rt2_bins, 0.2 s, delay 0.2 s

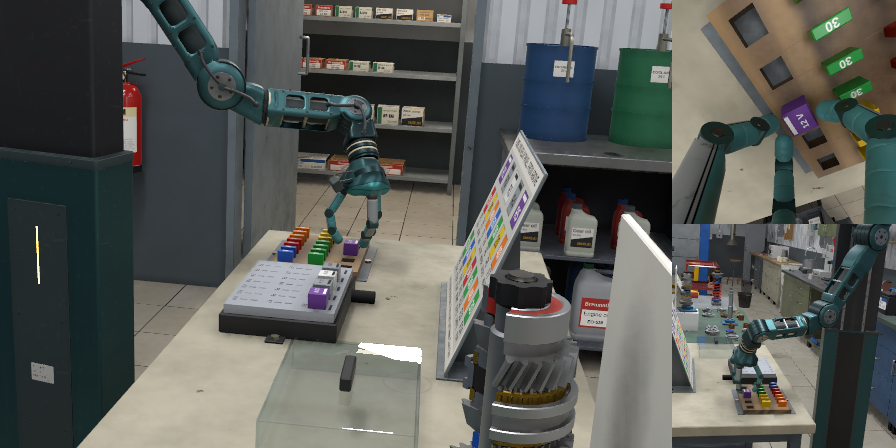R 240 -431 51, 0 1 -100, 74 67 0, 31, tips 0 -14 152, 37 21 152, -13 7 152. Base. Camera -1278 -896 480, 92 31 -25, 33 -94 5

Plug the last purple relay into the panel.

0 128 128 127 128 128 128 201 128 128 128 128 128 128 128 128 128 128 128 128
